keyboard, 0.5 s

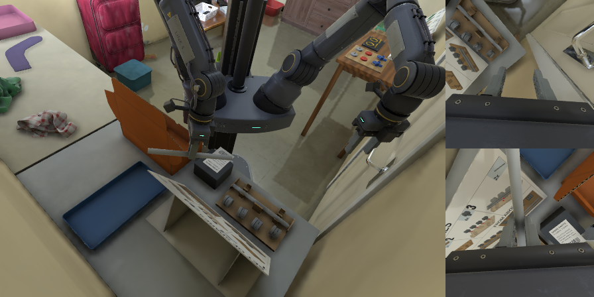R -16 583 468, -13 97 -21, -16 19 97, 15. L 442 465 436, 0 100 0, 100 0 9, 46. Base. Camera 868, 10 76 64, 99 -13 0

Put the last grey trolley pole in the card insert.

R> d130 f59 w3 k6 e15 l2 x15 L> d1
